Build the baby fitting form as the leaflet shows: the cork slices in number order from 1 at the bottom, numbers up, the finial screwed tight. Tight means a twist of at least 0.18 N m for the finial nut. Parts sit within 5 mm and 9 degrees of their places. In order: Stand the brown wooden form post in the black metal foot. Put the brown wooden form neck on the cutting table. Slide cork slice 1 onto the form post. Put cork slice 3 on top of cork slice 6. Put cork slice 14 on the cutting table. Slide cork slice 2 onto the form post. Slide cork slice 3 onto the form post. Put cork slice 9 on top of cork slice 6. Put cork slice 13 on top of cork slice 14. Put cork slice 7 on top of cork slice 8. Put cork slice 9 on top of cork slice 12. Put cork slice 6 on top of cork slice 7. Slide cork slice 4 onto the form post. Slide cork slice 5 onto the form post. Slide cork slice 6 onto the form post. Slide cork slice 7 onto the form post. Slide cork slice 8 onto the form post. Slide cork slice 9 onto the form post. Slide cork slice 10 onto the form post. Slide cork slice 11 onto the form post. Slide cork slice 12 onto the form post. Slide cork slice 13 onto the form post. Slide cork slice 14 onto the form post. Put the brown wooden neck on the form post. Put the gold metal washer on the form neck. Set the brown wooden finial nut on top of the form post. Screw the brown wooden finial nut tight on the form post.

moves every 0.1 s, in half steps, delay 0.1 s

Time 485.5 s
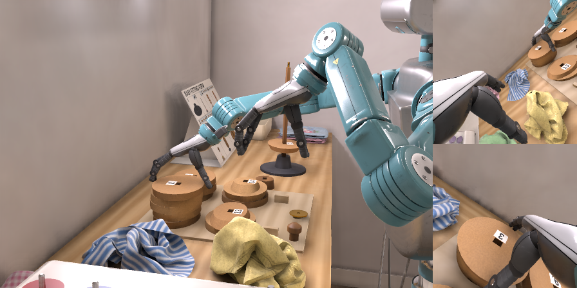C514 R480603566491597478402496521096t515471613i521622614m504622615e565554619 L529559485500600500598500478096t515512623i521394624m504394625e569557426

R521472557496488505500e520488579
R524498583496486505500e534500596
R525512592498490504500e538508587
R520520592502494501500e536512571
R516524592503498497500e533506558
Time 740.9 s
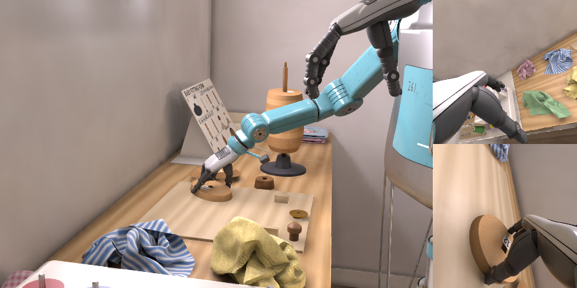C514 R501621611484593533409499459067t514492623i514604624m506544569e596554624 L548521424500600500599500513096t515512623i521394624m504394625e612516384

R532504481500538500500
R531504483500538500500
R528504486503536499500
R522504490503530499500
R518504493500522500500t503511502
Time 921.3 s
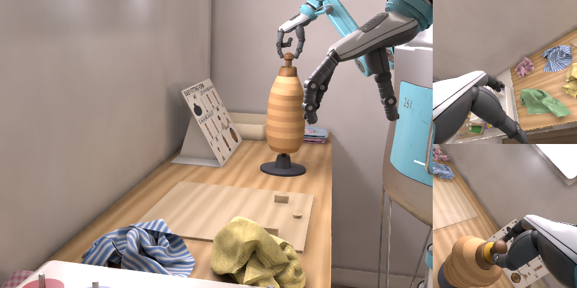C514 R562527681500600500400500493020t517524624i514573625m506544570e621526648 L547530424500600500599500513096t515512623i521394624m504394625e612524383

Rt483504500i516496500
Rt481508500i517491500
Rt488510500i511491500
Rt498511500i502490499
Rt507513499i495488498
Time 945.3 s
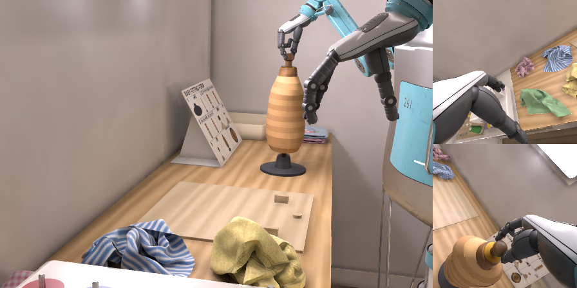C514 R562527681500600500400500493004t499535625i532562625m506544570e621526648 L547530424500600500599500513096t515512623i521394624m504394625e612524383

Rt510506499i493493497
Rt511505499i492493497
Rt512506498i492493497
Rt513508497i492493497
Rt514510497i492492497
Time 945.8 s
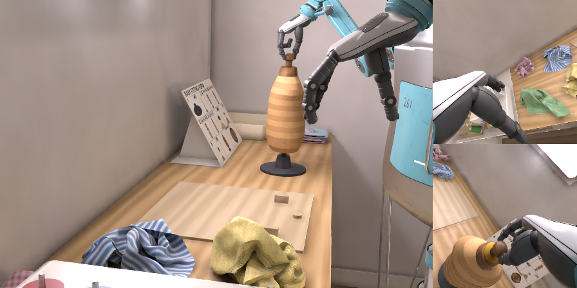C514 R562527681500600500400500493011t504529625i525565625m506544570e621526648 L547530424500600500599500513096t515512623i521394624m504394625e612524383

Rt513511496i492491497
Rt511512496
Rt509513496
Rt503499499i498504500
Rt501496499i499506500
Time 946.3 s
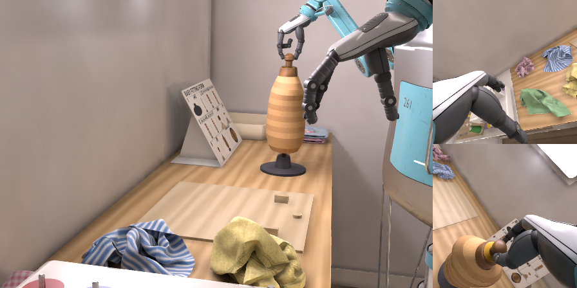C514 R562528681500600500400500493015t517526625i515568625m506544570e621526648 L547530424500600500599500513096t515512623i521394624m504394625e612524383

Rt498496500i501506500
Rt491498500i507502500
Rt484503500i515497500
R500502500t481508500i518492500
Rt486510500i513491500
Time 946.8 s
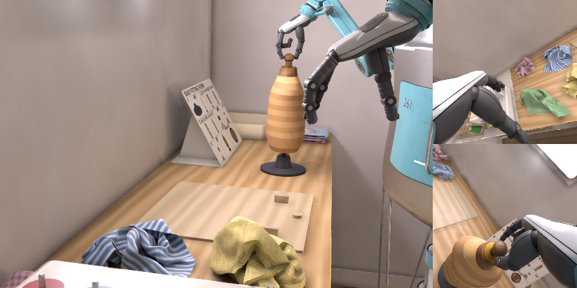C514 R562527681500600500400500493020t506524624i525572625m506544570e621526648 L547530424500600500599500513096t515512623i521394624m504394625e612524383

Rt496511500i504490499
Rt506512499i496489498
Rt510513499i493488497
Rt510507500i493492498
Rt510506500
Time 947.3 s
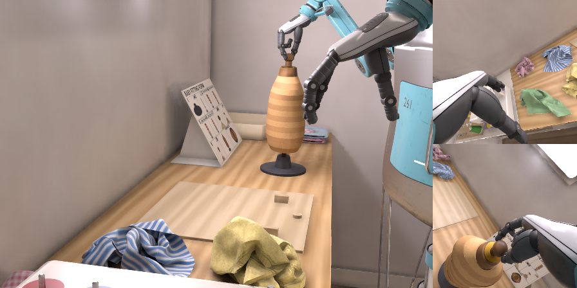C514 R562528681500600500400500493003t499535624i532562625m506544570e621526648 L547530424500600500599500513096t515512623i521394624m504394625e612524383

Rt511506499i493493497
R500500500t512506498i492493497
Rt513507498i492493497
Rt514509497i492493497
Rt513510497i492492497
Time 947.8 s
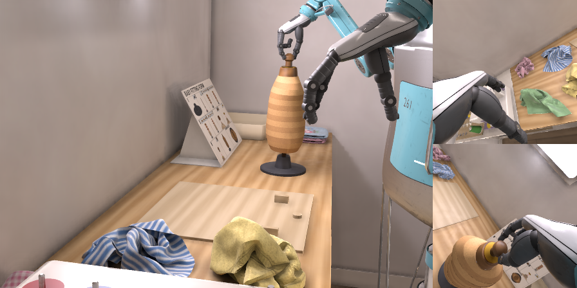C514 R562527681500600500400500493012t506528625i524566625m506544570e621526648 L547530424500600500599500513096t515512623i521394624m504394625e612524383

Rt512512496i493490497
hold
Rt504500499i497502500
Rt502497499i499505500
Rt500496500i499505500
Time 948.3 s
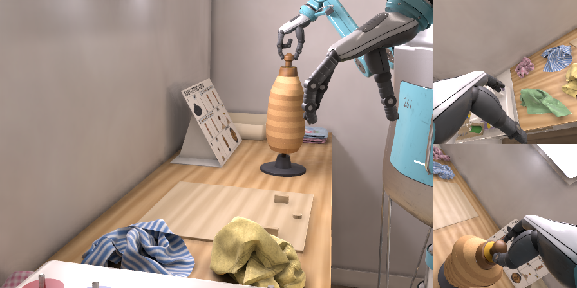C514 R562528681500600500400500493017t517525624i515570625m506544570e621526648 L547530424500600500599500513096t515512623i521394624m504394625e612524383

Rt495497500i504503500
Rt487501500i512499500
Rt481506500i517494500
Rt483509500i516492500
Rt492510500i508491500
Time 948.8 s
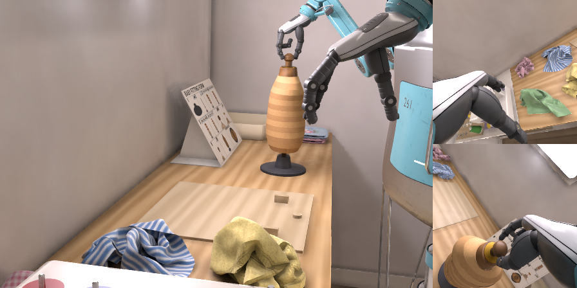C514 R562527681500600500400500493017t502525625i528570625m506544570e621526648 L547530424500600500599500513096t515512623i521394624m504394625e612524383

Rt502512500i499489499
Rt509513499i493488497
Rt511508500
hold
Rt511506499i494493497
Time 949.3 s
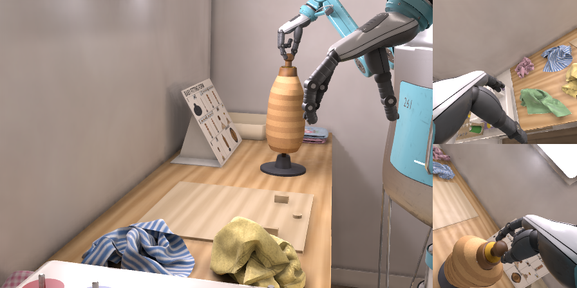C514 R562527681500600500400500493004t499534625i531562625m506544570e621526648 L547530424500600500599500513096t515512623i521394624m504394625e612524383

Rt511506498i493493497
Rt512507498i491493497
Rt513508497i491493497
Rt514510497i492492497
Rt513511496i493491497
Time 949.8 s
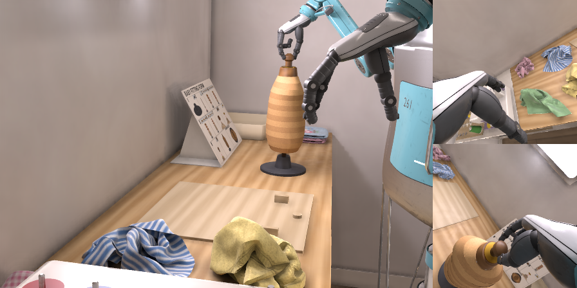C514 R562528681500600500400500493013t507528625i522567625m506544570e621526648 L547530424500600500599500513096t515512623i521394624m504394625e612524383

Rt511513496i495490497
Rt505501499i496501500
Rt502498499i498504500
Rt501496499i499506500
Rt498497500i502504500
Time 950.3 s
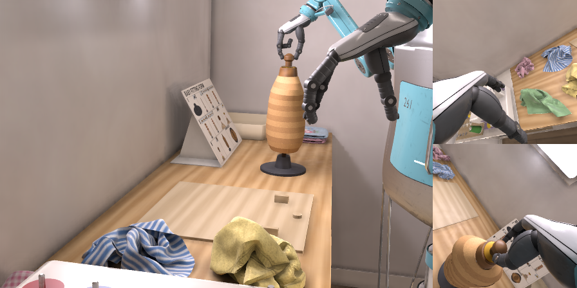C514 R562527681500600500400500493018t517525624i515571625m506544570e621526648 L547530424500600500599500513096t515512623i521394624m504394625e612524383

Rt490499500i509501500
Rt483504500i516496500
Rt481509500i517492500
Rt488510500i511491500
Rt498511500i502490499
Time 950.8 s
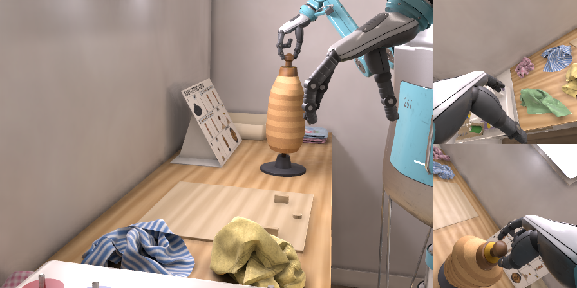C514 R562527681500600500400500493015t499527624i532569625m506544570e621526648 L547530424500600500599500513096t515512623i521394624m504394625e612524383

Rt507512500i495488498
Rt510512499i493488497
Rt510507500i494492498
Rt511506499i494493497
Rt511506499i493493497
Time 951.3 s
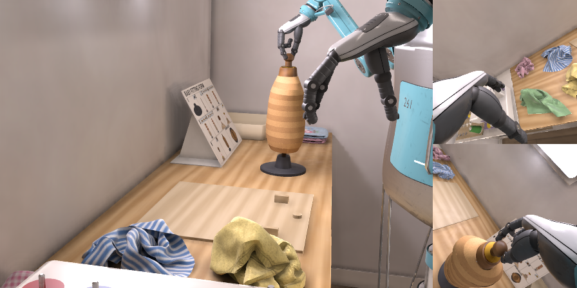C514 R562527681500600500400500493004t499534624i531562625m506544570e621526648 L547530424500600500599500513096t515512623i521394624m504394625e612524383

Rt512506498i492493497
Rt513507497i492493497
Rt514508497i492493497
Rt513510497i492492497
R500500500t511512496i493490497
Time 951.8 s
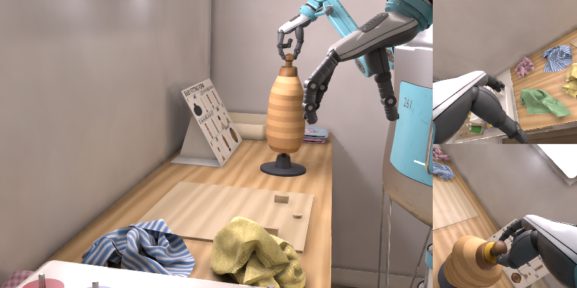C514 R562528681500600500400500493014t509527624i521567625m506544570e621526648 L547530424500600500599500513096t515512623i521394624m504394625e612524383

Rt509513497
Rt503499499i497503500
Rt501496499i499506500
hold
Rt493498500i506503500
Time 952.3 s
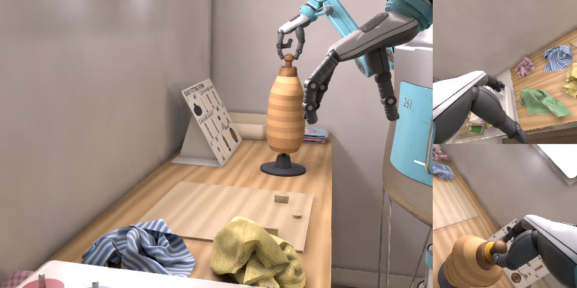C514 R562528681500600500400500493019t517524624i514572625m506544570e621526648 L547530424500600500599500513096t515512623i521394624m504394625e612524383

Rt486502500i514498500
Rt481507500i518493500
Rt484510500i514491500
Rt494510500i506490499
Rt504512500i498489499
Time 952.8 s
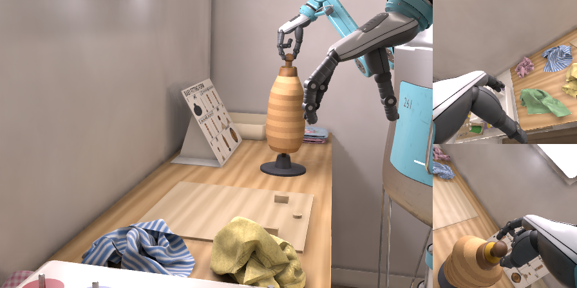C514 R562528681500600500400500493012t497529624i533567625m506544570e621526648 L547530424500600500599500513096t515512623i521394624m504394625e612524383

Rt509513499i493488497
Rt510508500
Rt510506500i494493498
Rt511505499i494493497
Rt512506498i493494497
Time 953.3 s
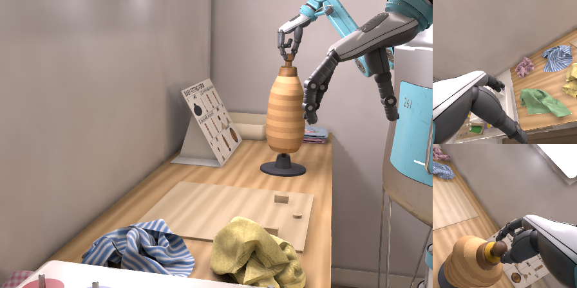C514 R562527681500600500400500493005t500533625i530562625m506544570e621526648 L547530424500600500599500513096t515512623i521394624m504394625e612524383

Rt513507498i492494497
Rt513508497i491493497
Rt513510497i491492497
Rt512511496i492491497
Rt510513497
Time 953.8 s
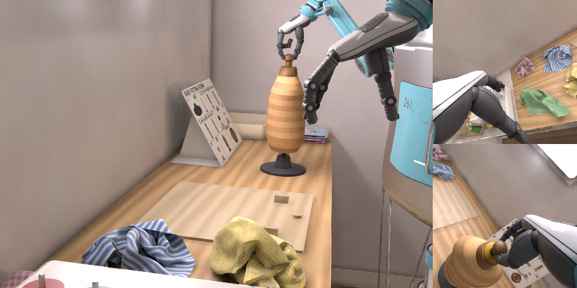C514 R562528681500600500400500493014t511527625i519568625m506544570e621526648 L547530424500600500599500513096t515512623i521394624m504394625e612524383

Rt505500499i497502500
Rt502497500i499504501
Rt501496499i499505500
R500500500t496497500i503504500
Rt489500500i511501500
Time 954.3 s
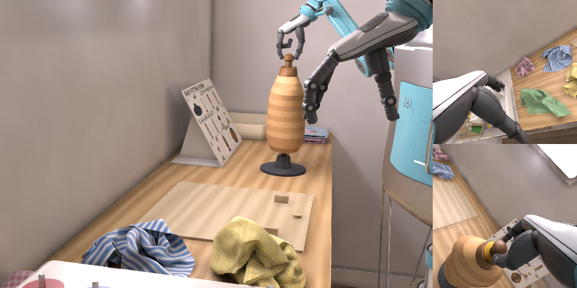C514 R562528681500600500400500493020t517523624i514572625m506544570e621526648 L547530424500600500599500513096t515512623i521394624m504394625e612524383

Rt482505500i517495500
Rt482509500i517491500
Rt490510500i509490500
Rt500511500i500490499
Rt508513499i494488497
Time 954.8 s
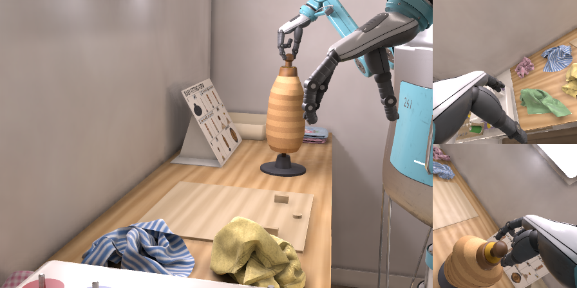C514 R562528681500600500400500493009t496531625i534565625m506544570e621526648 L547530424500600500599500513096t515512623i521394624m504394625e612524383

Rt510512499i493489497
Rt510507500i494492498
Rt511506499
Rt512505499i493493497
Rt513506498i492493497
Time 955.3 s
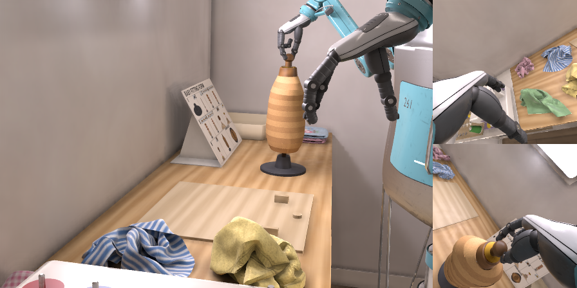C514 R562528681500600500400500493006t501533625i530563625m506544570e621526648 L547530424500600500599500513096t515512623i521394624m504394625e612524383

Rt513508497i491493496
Rt513509497i491493497
Rt513511497i492491497
Rt511512496i494490497
Rt509513496
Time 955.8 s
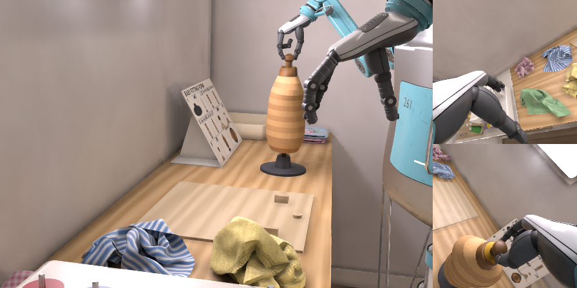C514 R562528681500600500400500493015t512527625i518568625m506544570e621526648 L547530424500600500599500513096t515512623i521394624m504394625e612524383

Rt504498499i498503500
Rt503496500i499506501
Rt500496500i500506500
Rt492498500i507503500
Rt484503500i514497500
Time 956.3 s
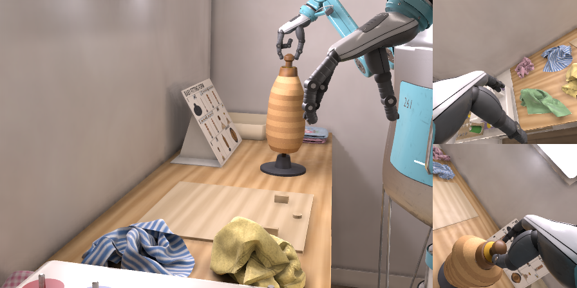C514 R562528681500600500400500493021t516523624i515573625m506544570e621526648 L547530424500600500599500513096t515512623i521394624m504394625e612524383

Rt481508500i518492500
Rt486510500i513491500
Rt496511500i504490499
Rt506512499i496489498
Rt510513499i493488497
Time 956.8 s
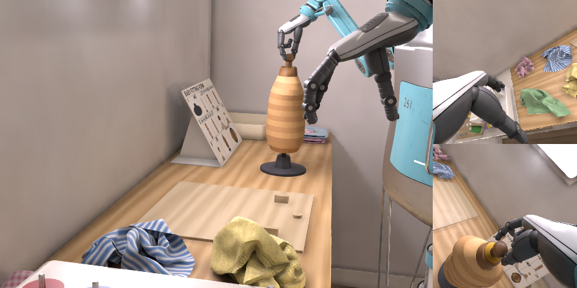C514 R562528681500600500400500493006t497533625i533563625m506544570e621526648 L547530424500600500599500513096t515512623i521394624m504394625e612524383

Rt510507500i494492498
Rt510506500i494493498
Rt511505499i493493497
Rt513506498i493493497
Rt514506498i492494497
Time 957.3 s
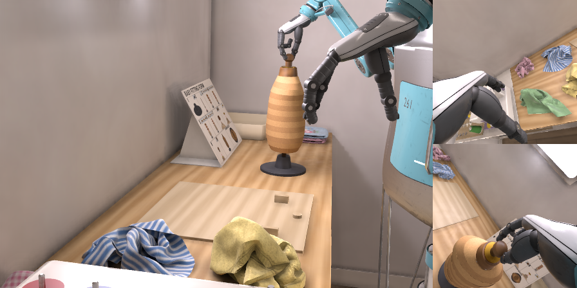C514 R562528681500600500400500493006t500532624i528563625m506544570e621526648 L547530424500600500599500513096t515512623i521394624m504394625e612524383

Rt515508497i491493497
R500500500t516509497i492493497
Rt516510497i493491497
hold
Rt503507498i498493499
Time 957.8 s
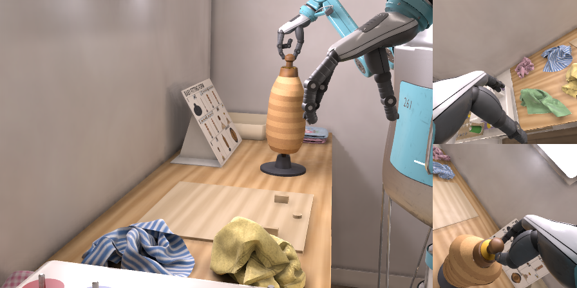C514 R562528681500600500400500493008t515531623i517564624m506544570e621526648 L547530424500600500599500513096t515512623i521394624m504394625e612524383

Rt502498500i499502500
Rt502491501i499509501
Rt502490501i499510501
Rt501493501
Rt499496500
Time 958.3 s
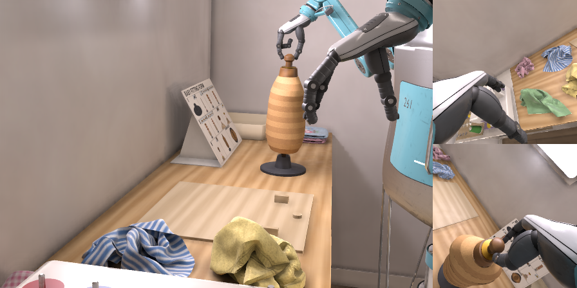C514 R562528681500600500400500493019t517524624i515572625m506544570e621526648 L547530423500600500599500513096t515512623i521394624m504394625e612524383

Rt498499500i500501500
Rt499500500
Ri500499500m500500501
Rt499499500m500499504
Ri501499500
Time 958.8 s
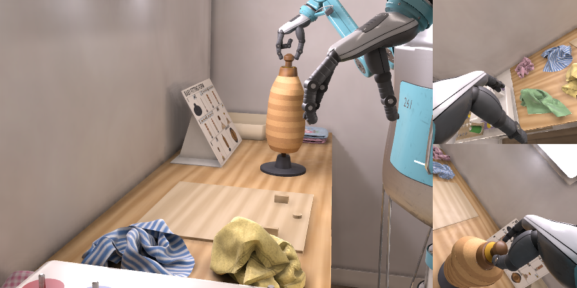C514 R562528681500600500400500493022t516522624i514574625m506544570e621526648 L547530424500600500599500513096t515512623i521394624m504394625e612524383

Rt499502500i500497500
Rt500509500i501492500
Rt500502500i500496500
Rt500507499i501493499m500500499
Rt501517495i502483495m500500497
Rt503527491i504474491
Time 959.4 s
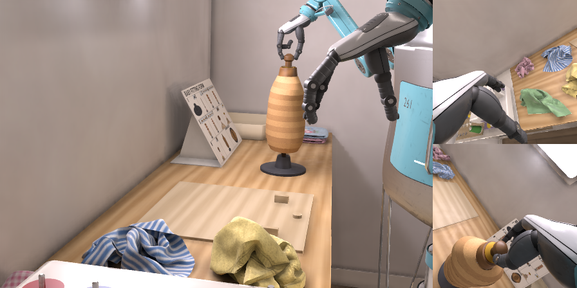C514 R562528681500600500400500493016t515525624i515569625m506543573e621526648 L547530424500600500599500513096t515512623i521394624m504394625e612524383

Rm500500497
Rt503527491i504474491m500500497
Rm500500497
Rm500500497
Rm500500497
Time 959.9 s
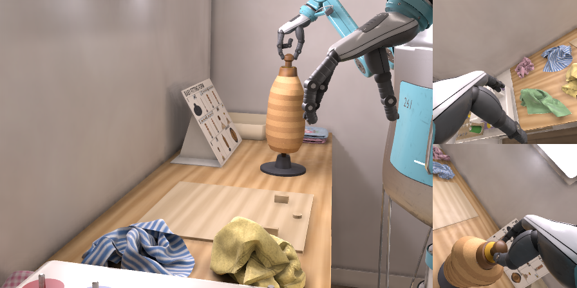C514 R562528681500600500400500493013t516527624i516568625m506543568e622526648 L547530424500600500599500513096t515512623i521394624m504394625e612524383

R500500500500502500500
R500502500500506500500m500500497
R503502499500510500500
R503502499500514500500
R502502501500514500500m500501498
